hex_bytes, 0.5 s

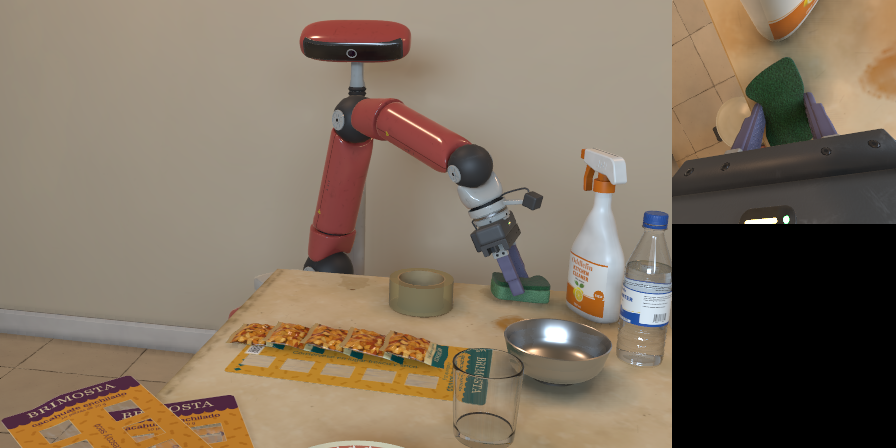R 325 438 1234, 40 90 -18, -39 -1 -92, 47. Camera 463, 0 26 97, 100 -1 0

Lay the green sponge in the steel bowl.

93FA94703735818945983
